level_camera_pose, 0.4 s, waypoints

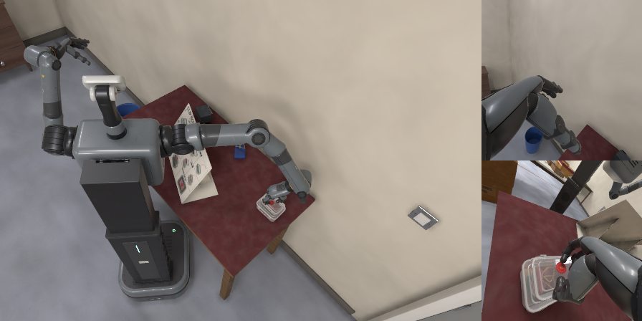R 295 1387 742, -1 100 1, -100 -1 -4, 15, tips 17 25 107, 26 69 109, 6 44 75, -13 40 67. L -602 969 1230, 72 62 32, 29 16 -94, 96, tips 17 13 122, 29 -106 123, 6 -107 125, -18 -107 121. Base. Camera 1476, 8 81 58, 100 -10 0
R574847435499600501400499496015t500500500i500500500m500500500r500500500 L349742558572562532529516406096t500500500i500500500m500500500r500500500 B500500500

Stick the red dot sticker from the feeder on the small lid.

R574846435503600501400503496009t500505500i499496500
